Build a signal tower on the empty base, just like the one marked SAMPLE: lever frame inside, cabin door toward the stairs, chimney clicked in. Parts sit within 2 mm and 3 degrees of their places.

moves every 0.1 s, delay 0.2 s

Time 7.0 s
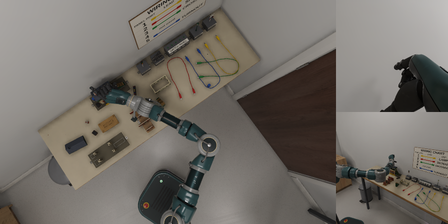C584 R431754310445536575424441473072t515488623i515606624m506544574r490540566l479539560e543740238

R622541530489527481500e539489471
R620536519489527484500e533491473
R616532509489526486500e528490474
R608528499490524488500
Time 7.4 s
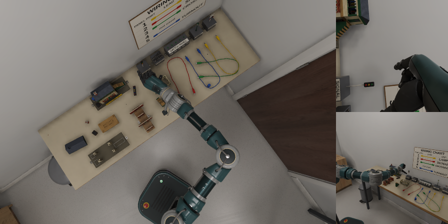C584 R483774328490559580407465514072t515488623i515606624m506544574r490540566l479539560e561733227

R599523492491522489500
R588519488492520491500
R576516486493518493500e514497481
R563513485494515494500
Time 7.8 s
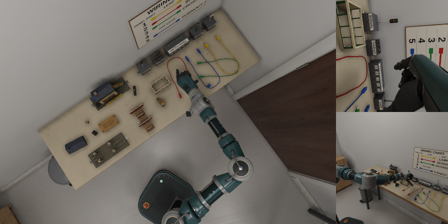C584 R524785328522568570412483545072t515488623i515606624m506544574r490540566l479539560e572729215

R549509485496512495500
R536506487497509496500
R522504491498506498500
R510502496
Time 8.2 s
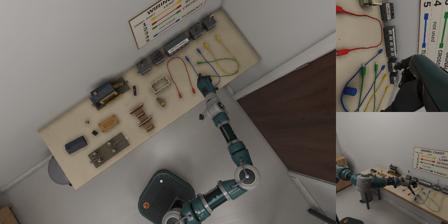C584 R555792321544570556424495565072t515488623i515606624m506544574r490540566l479539560e578728207

hold
R499500499
hold
hold
hold
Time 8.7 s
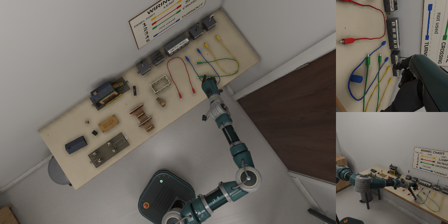C584 R560793320546571553427497568072t515488623i515606624m506544574r490540566l479539560e579727205

hold
R498499498
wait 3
R498508499t500503501i500498501
R498517499t500508502i500492502
